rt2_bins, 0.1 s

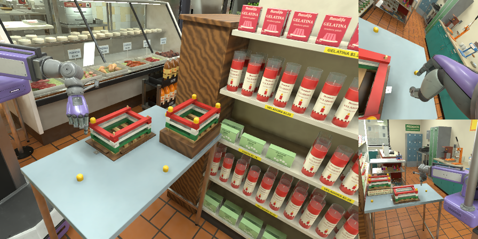R 612 70 152, -1 0 -100, 74 -67 -1, 18, tips 15 22 122, 15 74 123, 6 36 87, -8 31 78, -18 32 71. Base. Camera 1211 -476 656, -29 81 -50, 92 39 9

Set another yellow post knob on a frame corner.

0 136 114 117 129 127 144 208 128 128 128 128 128 128 128 128 128 128 128 128 128 128 128 128 128 128
